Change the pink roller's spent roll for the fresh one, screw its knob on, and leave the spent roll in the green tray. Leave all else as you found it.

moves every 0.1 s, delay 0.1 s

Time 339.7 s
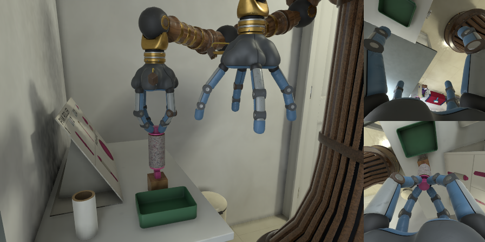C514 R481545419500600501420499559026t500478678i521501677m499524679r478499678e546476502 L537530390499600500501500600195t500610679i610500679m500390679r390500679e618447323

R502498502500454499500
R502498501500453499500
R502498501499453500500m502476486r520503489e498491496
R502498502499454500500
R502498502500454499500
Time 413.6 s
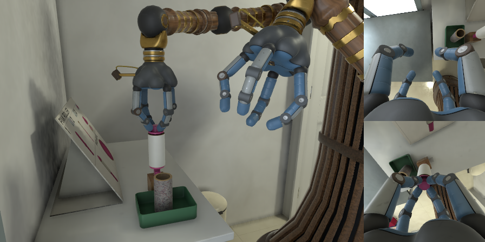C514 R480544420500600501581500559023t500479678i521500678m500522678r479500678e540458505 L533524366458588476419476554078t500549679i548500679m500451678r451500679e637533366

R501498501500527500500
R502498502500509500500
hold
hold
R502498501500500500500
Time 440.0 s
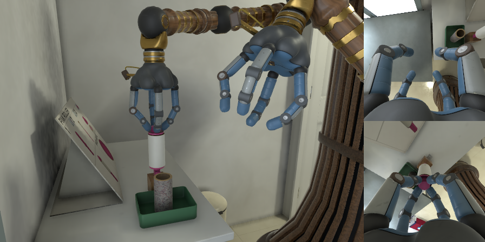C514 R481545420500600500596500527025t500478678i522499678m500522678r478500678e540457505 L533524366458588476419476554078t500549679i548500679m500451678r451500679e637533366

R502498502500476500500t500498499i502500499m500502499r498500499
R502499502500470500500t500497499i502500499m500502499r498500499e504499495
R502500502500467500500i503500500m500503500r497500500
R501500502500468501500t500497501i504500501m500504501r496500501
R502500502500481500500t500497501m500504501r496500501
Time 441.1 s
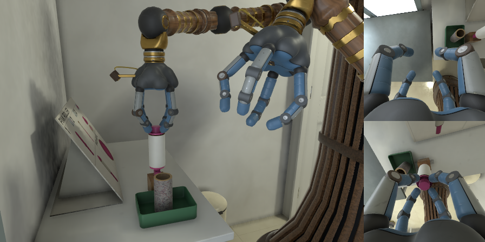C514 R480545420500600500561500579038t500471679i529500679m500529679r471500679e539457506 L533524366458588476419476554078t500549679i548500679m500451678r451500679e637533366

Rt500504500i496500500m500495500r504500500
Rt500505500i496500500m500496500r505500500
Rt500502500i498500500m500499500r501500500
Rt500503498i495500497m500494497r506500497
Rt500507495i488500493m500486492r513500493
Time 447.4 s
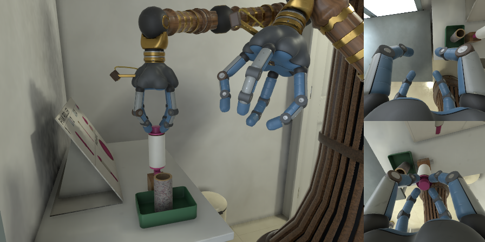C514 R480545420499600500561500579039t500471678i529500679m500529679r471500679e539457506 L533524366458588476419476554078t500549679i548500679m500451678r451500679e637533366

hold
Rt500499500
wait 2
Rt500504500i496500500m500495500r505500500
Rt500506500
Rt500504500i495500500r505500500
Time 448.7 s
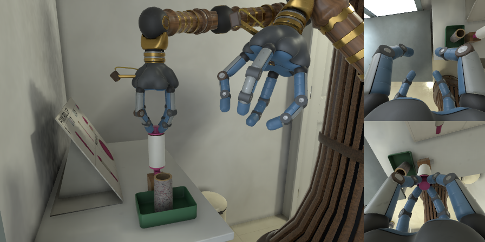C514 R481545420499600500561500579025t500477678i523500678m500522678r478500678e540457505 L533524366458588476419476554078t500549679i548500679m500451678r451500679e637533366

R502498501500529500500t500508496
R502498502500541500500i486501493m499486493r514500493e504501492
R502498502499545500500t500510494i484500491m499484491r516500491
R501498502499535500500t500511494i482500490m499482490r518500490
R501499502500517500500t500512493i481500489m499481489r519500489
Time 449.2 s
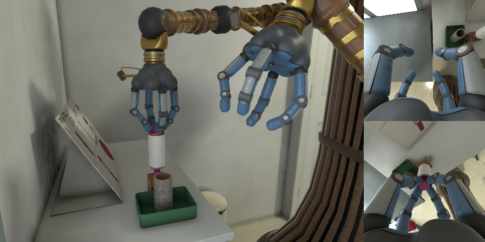C514 R481545420500600500594500535024t500479677i522500678m501522678r479500678e540458505 L533524366458588476419476554078t500549679i548500679m500451678r451500679e637533366

R502498501i481501490
Rt500509495i485501492m500484492r516500492
Rt500507497i488501494m500487494r512500494
hold
Rt500507496r513500493
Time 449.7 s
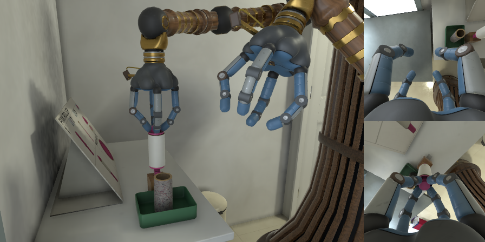C514 R481545420500600500598500521024t500478678i522500678m501522678r479500678e540458505 L533524366458588476419476554078t500549679i548500679m500451678r451500679e637533366

R502498503t500508496
hold
R501498502
hold
hold
R502498502500497500500t500506497i491500495m500490495r510500495
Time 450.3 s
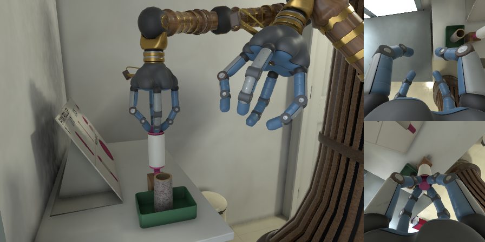C514 R480545420500600500598500521024t500478678i522500678m501522678r479500678e540458505 L533524366458588476419476554078t500549679i548500679m500451678r451500679e637533366

R502498502500494500500t500502499i497500498m500497498r503500498
R502497502500490500500t500499500i501500500m500501500r499500500
R502496502500484500500t500499500i501500500m500501500r499500500e503497494
R502496502500476500500t500498500i502500500m500501500r498500500e503497494
R501498502500470500500t500498500i502500500m500502500r498500500e504500493
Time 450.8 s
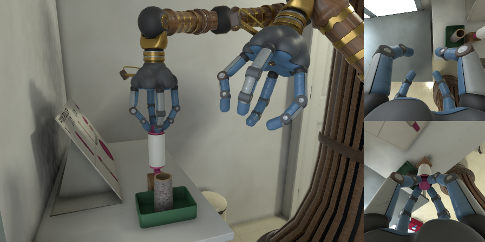C514 R481544420500600500593500537027t500477678i524500678m500524679r477500678e540457505 L533524366458588476419476554078t500549679i548500679m500451678r451500679e637533366

R501500502500467500500t500496500i504500500m500504500r496500500
R502500501499468500500t500497500i503500500
R502499501499480500500m500503500r497500500
Rt500498500i502500500m500502500r497500500
R502499502t500498501i502500501m500502501
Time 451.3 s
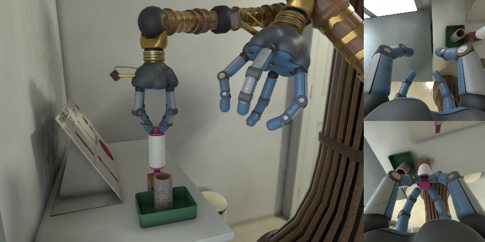C514 R480544420500600500561500579035t500473678i527500678m500527678r473500678e539457506 L533524366458588476419476554078t500549679i548500679m500451678r451500679e637533366

Rr498500501
Rt500501501i499500501m500498500r501500501
Rt500505500i496500500m500494499r504500500
Rt500505500i495500500m500494500r505500500
Rt500505500i495500500m500495500r505500500
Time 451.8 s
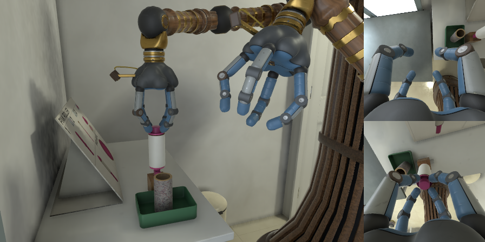C514 R481544420500600500561500579034t500473679i528500679m500527679r472500679e539457506 L533524366458588476419476554078t500549679i548500679m500451678r451500679e637533366

Rt500504500i495500500m500496500r505500500
Rt500502499i497500499m500497499r503500499
Rt500507496i490500494m500489494r510500494
Rt500512493i483500490m500481489r517500490
R501499502500503501500t500514492i481500489m500479488r520500489
R501498502500519501500
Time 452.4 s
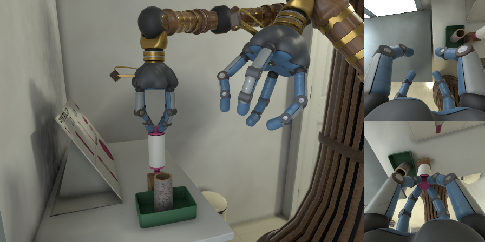C514 R481545420500600500561500579024t500478678i521500678m500521678r478500678e539457506 L533524366458588476419476554078t500549679i548500679m500451678r451500679e637533366

R502498502500537500500e504499492
R502498501500544500500m499480489r518500490
R502498501500542500500
R502499502500526500500
R501498502500509500500
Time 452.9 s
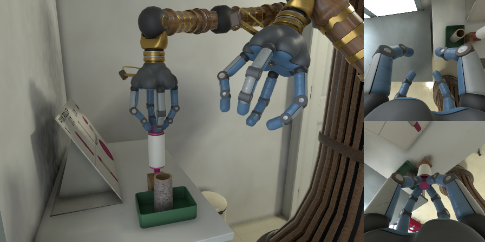C514 R481545420500600500596500529023t500479678i521500677m501521678r479500677e540457505 L533524366458588476419476554078t500549679i548500679m500451678r451500679e637533366

hold
hold
R502498502500497500500t500510495i486501493m499485492r514500493
R502498502500494500500t500503499i495500498m500495498r505500498
R502498501500489500500t500499500i501500500m500501500r499500500
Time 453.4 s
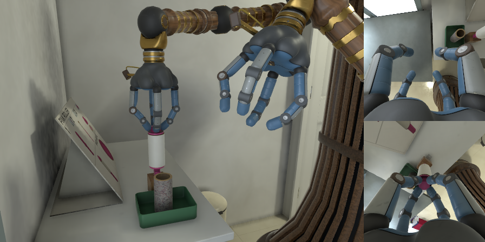C514 R480545420500600500597500522023t500479678i521500677m500521678r479500678e540457505 L533524366458588476419476554078t500549679i548500679m500451678r451500679e637533366

R502498501500484501500t500499500i501500500m500501500
R502499502500476501500t500498499i502500499m500502499r499500499e502500496
R502500502500469500500t500498499i502500499m500502499r498500499
R502500501499467500500t500495500i505499500m501505500r495501500
R502500501499469500500i505500501m500505501r494501501e502500495
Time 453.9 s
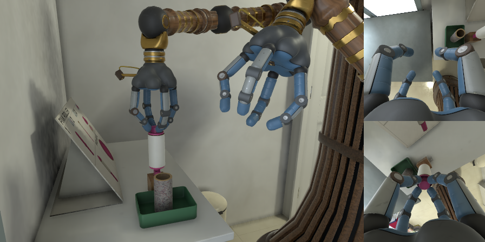C514 R480545420500600501582500557029t500476678i524500677m500524678r476499677e540457505 L533524366458588476419476554078t500549679i548500679m500451678r451500679e637533366

R502499502500481500500t500496501
R502498502i502500501
R502499502500499500500
Rm500501500
Ri501500500
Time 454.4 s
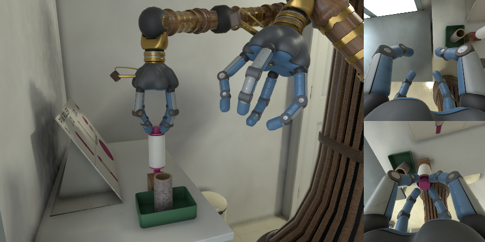C514 R481545420500600500561500579038t500471679i529500679m500529679r471500678e539457506 L533524366458588476419476554078t500549679i548500679m500451678r451500679e637533366

Rt500502500i498500500m500498500r502500500
Rt500505500i495500500m500496500r504500500
Rm500495500
Rt500505500i495500500m500495500r504500500
Rt500505500i495500500m500495500r504500500
Rr504500500
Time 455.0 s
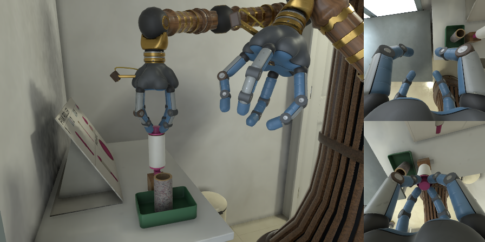C514 R481545420500600500561500579028t500477679i524500679m500524679r475500679e539457506 L533524366458588476419476554078t500549679i548500679m500451678r451500679e637533366

Rt500502499i497500498m500497498r502500499
Rt500506496i490500494m500489494r509500495
R501499502500504500500t500511493i484500490m500483490r515500491
R501498502500520500500t500512493i483500490m500482490r516500491
R502498501500536500500t500509496i487500494m500486493r512500494
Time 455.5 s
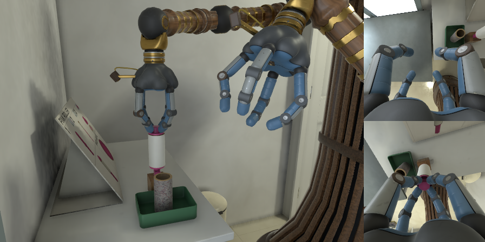C514 R480545420500600500566500575024t500479678i521500678m500522678r478500677e540457505 L533524366458588476419476554078t500549679i548500679m500451678r451500679e637533366

R502498501500544500500t500510495i485500493m500484492r514500493
R502498502500542501500t500511494i483500491m500482490r516500491e503501494
R502499502500526501500t500513493i481500489m500479489r518500490
hold
Rt500511494i484500491m500483491r515500492
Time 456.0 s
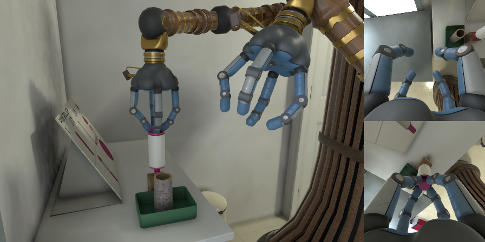C514 R480545420499600501598500521023t500479678i521500678m500522678r478500677e540458505 L533524366458588476419476554078t500549679i548500679m500451678r451500679e637533366

Rt500509495i488500493m500486493r512500494
Rt500507497i491500496m500490495r509500496
R502498501500498500500t500502499i497500499m500496499r503500499
R502498501500495500500t500499500i501500500m500501500r499500500
R502497502499489500500
R501496502499484500500t500499499i501500499m500502499r499500499
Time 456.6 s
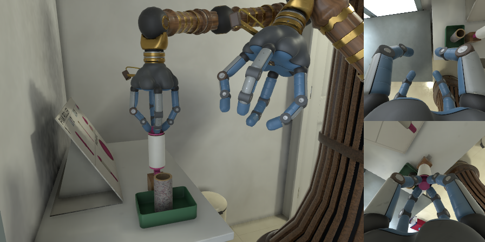C514 R481545420500600501597500525026t500477679i522500679m500523679r477500678e540458505 L533524366458588476419476554078t500549679i548500679m500451678r451500679e637533366

R501497502500475500500t500498499i502500499m500502499r498500499e503498491
R502499501500467500500t500495500i505500500m500505500r495500500
R502500501500465500500t500495501i506500501r494500501
R502500502500468500500t500496501m500504501r497500501
R502500502500481501500r499500501
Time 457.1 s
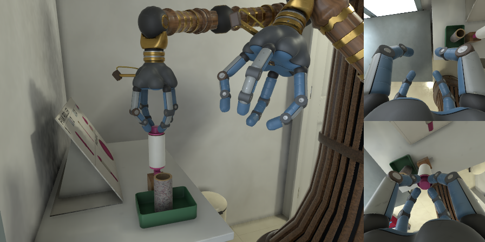C514 R481545420500600500573500569035t500473678i527500678m500527678r472500678e540457505 L533524366458588476419476554078t500549679i548500679m500451678r451500679e637533366

hold
Rr499500500
R501498502i501500500
Rt500503500i498500500m500497500r502500500
Rt500505500i496500500m500495500r504500500
Rt500505500
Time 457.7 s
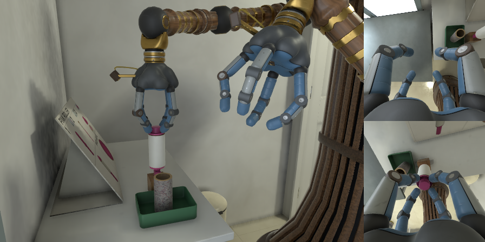C514 R480545420499600500560500580038t500471679i529500679m500529679r471500678e539458506 L533524366458588476419476554078t500549679i548500679m500451678r451500679e637533366

R502499502t500505500i495500500m500495500r504500500
Rt500504500i495500500m500495500r504500500
Rr504500500
Rt500502499i497500499m500496498r502500499
Rt500508495i490500494m500488493r510500494
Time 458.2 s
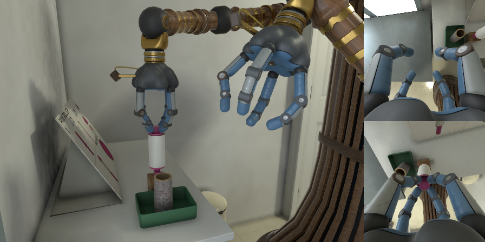C514 R480545420499600500560500580026t500478679i523500679m500523680r476500679e539458506 L533524366458588476419476554078t500549679i548500679m500451678r451500679e637533366

R502499501500501500500t500513493i483500490m500481489r517500491
R502499501500510500500t500514492i482500489m500480488r518500490
R502498502500519500500t500514492i482500490m500479488r518500490e504499494
R502498502499523500500
R501498502500524500500
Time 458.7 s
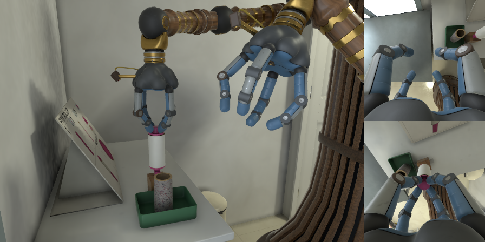C514 R481545420500600500571500570023t500479678i521500677m500521678r478500677e539457506 L533524366458588476419476554078t500549679i548500679m500451678r451500679e637533366

R501499502500524500500
R502499501500524500500
R502498502500524500500e503499492
R502498502500522500500
R501498502500513501500
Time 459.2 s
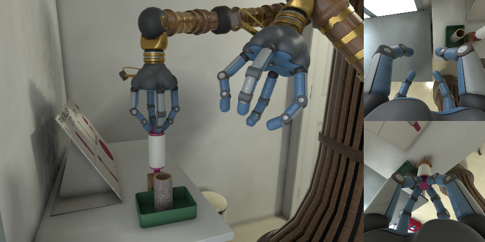C514 R481545420500600500595500530023t500479678i521500677m500521678r478500677e540457505 L533524366458588476419476554078t500549679i548500679m500451678r451500679e637533366

hold
R502498501500500500500
hold
hold
R502498502500497500500t500511495i487500493m500484492r514500493
